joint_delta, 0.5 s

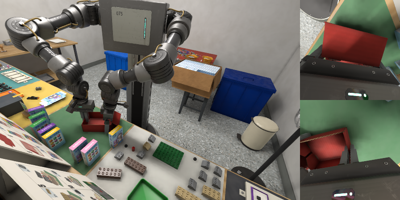R joints 81 19 -120 102 -59 -15 -24, 441 -161 40, 0 0 -100, 25 -97 0, 5. L joints 73 -4 -115 86 -57 -18 103, 412 -42 13, 4 -13 -99, 97 26 0, 108. Torso joints 814. Base. Camera 935 256 592, -81 -12 -57, -20 98 8

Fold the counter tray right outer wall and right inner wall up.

R482497496476516497480499 L499500499496504502494495 T498 B500500500
